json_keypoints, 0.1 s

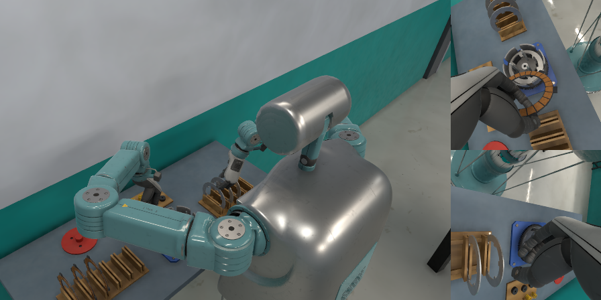R 406 -157 182, 58 -5 -81, -52 74 -42, 18, tips 15 30 124, 21 63 125, 4 64 125. L 427 164 214, -30 48 -82, -23 80 55, 8, tips 15 -30 124, 16 -62 125, 7 -45 63. Base. Camera -261 653 1142, 50 -61 -62, -72 -69 9
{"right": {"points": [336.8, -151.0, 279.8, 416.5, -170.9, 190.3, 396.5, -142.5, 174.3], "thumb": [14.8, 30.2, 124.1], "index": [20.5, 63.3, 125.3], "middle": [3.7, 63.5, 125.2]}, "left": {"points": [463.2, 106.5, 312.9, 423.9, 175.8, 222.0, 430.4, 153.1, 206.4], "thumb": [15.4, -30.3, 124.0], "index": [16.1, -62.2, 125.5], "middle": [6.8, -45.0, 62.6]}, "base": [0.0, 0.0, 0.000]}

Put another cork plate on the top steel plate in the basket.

{"right": {"points": [351.6, -165.8, 285.8, 421.0, -190.0, 189.0, 403.3, -158.2, 176.0], "thumb": [14.8, 30.3, 124.1], "index": [20.5, 63.2, 125.3], "middle": [3.8, 63.8, 124.9]}, "left": {"points": [467.2, 96.8, 313.7, 427.5, 148.6, 212.5, 430.9, 130.8, 204.1], "thumb": [17.1, -45.7, 119.3], "index": [18.2, -46.4, 119.9], "middle": [6.8, -45.0, 62.5]}}
